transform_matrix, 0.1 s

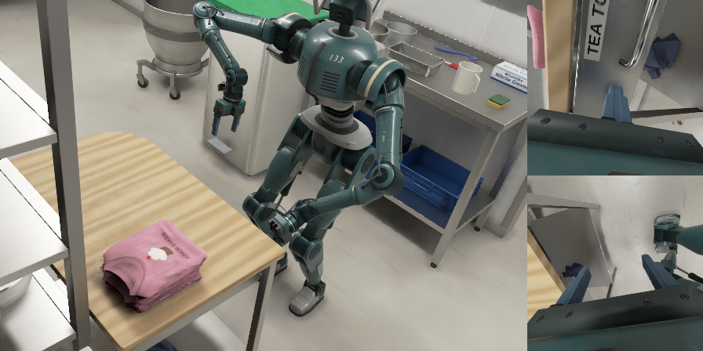R 325 -208 866, 15 0 -99, -99 0 -15, 85. L 526 213 713, 93 -7 -35, -35 -1 -94, 0. Base. Camera 1490 1016 1892, -62 -53 -58, -72 68 14
right matrix: 0.000 -0.989 0.148 0.325 -1.000 0.000 0.004 -0.208 -0.004 -0.148 -0.989 0.866; gripper: 0.085
left matrix: -0.063 -0.349 0.935 0.526 -0.997 -0.010 -0.071 0.213 0.034 -0.937 -0.348 0.713; gripper: 0.000
base: 0.000 0.000 0.000

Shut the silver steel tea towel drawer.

right matrix: 0.000 -0.989 0.148 0.325 -1.000 0.000 0.004 -0.208 -0.004 -0.148 -0.989 0.865
left matrix: -0.062 -0.344 0.937 0.531 -0.997 -0.011 -0.070 0.213 0.035 -0.939 -0.342 0.713
